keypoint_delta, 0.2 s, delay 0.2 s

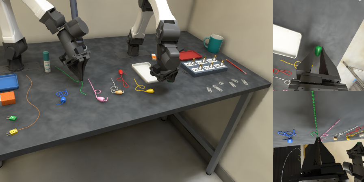R -171 542 830, 52 75 -40, 62 -1 79, 3. L 222 523 876, 20 97 15, 58 1 -81, 19. Camera 582, 7 57 82, 99 -12 0

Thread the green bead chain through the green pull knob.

R499461442544497568522497578 L441497521399499436406499430
